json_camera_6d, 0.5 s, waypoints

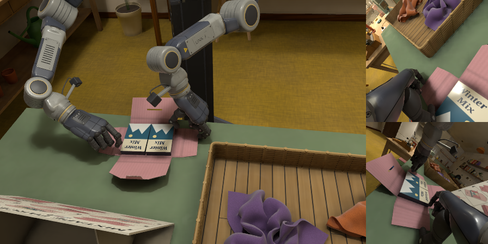R -213 69 883, 33 74 59, 86 2 -52, 37, tips 15 11 112, 16 81 113, 6 43 74, -10 40 66, -22 40 59. L 14 30 895, -17 62 76, -90 -41 13, 36, tips 16 -12 111, 14 -83 113, 6 -44 74, -10 -40 66, -21 -39 60. Base. Camera 661, -8 -71 -70
{"right": {"position": [-0.213, 0.069, 0.883], "rotation": [0.396, -0.672, 0.625, 0.857, 0.025, -0.516], "gripper": 0.037, "thumb": [0.015, 0.011, 0.112], "index": [0.016, 0.081, 0.113], "middle": [0.006, 0.043, 0.074], "ring": [-0.010, 0.040, 0.066], "little": [-0.022, 0.040, 0.059]}, "left": {"position": [0.014, 0.030, 0.895], "rotation": [-0.392, 0.669, -0.631, -0.904, -0.407, 0.131], "gripper": 0.036, "thumb": [0.016, -0.012, 0.111], "index": [0.014, -0.083, 0.113], "middle": [0.006, -0.044, 0.074], "ring": [-0.010, -0.040, 0.066], "little": [-0.021, -0.039, 0.060]}, "base": [0.000, 0.000, 0.000]}

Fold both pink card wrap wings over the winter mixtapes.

{"right": {"position": [-0.201, 0.044, 0.855], "rotation": [0.398, -0.672, 0.625, 0.855, 0.025, -0.517], "gripper": 0.035, "thumb": [0.016, 0.013, 0.112], "index": [0.016, 0.081, 0.113], "middle": [0.006, 0.044, 0.074], "ring": [-0.010, 0.040, 0.066], "little": [-0.021, 0.040, 0.059]}, "left": {"position": [-0.005, 0.004, 0.872], "rotation": [-0.393, 0.661, -0.640, -0.903, -0.409, 0.132], "gripper": 0.035, "thumb": [0.015, -0.013, 0.112], "index": [0.016, -0.080, 0.113], "middle": [0.006, -0.044, 0.074], "ring": [-0.010, -0.040, 0.066], "little": [-0.021, -0.039, 0.060]}, "base": [0.000, 0.000, 0.000]}
